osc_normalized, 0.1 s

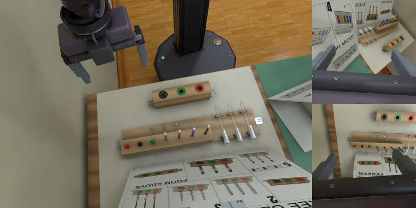R 495 -390 1067, 0 0 -100, 0 100 0, 110. L 510 180 998, 43 -75 -51, -71 -63 32, 110. Base. Camera 762 -337 1426, -42 2 -91, 26 96 -11

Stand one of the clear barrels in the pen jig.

[0.000, 0.000, 0.000, 0.000, 0.000, 0.000, -1.00, -0.042, 0.005, -0.003, 0.000, 0.002, 0.018, -1.00, 0.029, 0.033, -0.019]
